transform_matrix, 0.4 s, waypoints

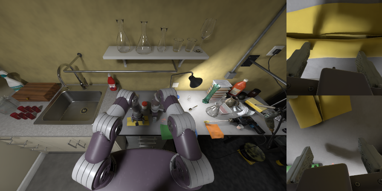R 495 -105 850, -3 0 -100, 100 1 -3, 91. L 452 49 841, 1 0 -100, -18 -98 0, 92. Base. Head 0 48. Camera 23 0 1698, 67 0 -74, 0 -100 0
right matrix: -0.009 0.999 -0.035 0.495 1.000 0.009 0.003 -0.105 0.004 -0.035 -0.999 0.850; gripper: 0.091
left matrix: 0.983 -0.184 0.008 0.452 -0.184 -0.983 -0.003 0.049 0.008 0.002 -1.000 0.841; gripper: 0.092
base: 0.000 0.000 0.000
head: -0.002 0.838

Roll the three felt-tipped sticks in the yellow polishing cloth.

right matrix: -0.009 0.999 -0.035 0.496 1.000 0.009 0.004 -0.105 0.004 -0.035 -0.999 0.850
left matrix: 0.983 -0.185 0.006 0.442 -0.184 -0.983 -0.003 0.049 0.006 0.001 -1.000 0.832
